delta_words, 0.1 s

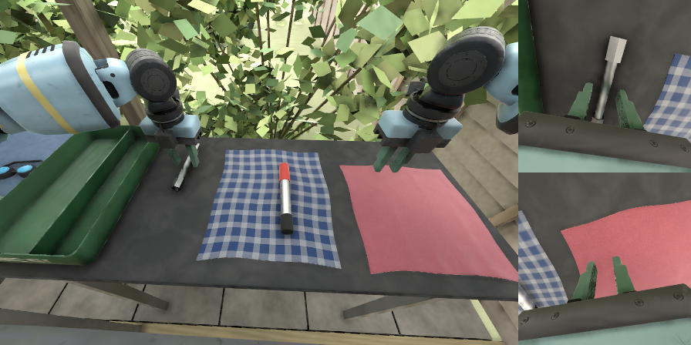R 281 303 287, 0 100 1, 100 0 -5, 26. L -187 345 345, 0 100 -1, 99 -1 -11, 38. Base. Head 3 49. Camera 1220, 0 75 66, 100 0 0

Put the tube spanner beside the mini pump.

R right 0 L down 14 tipaway 0 B500500500 E500500
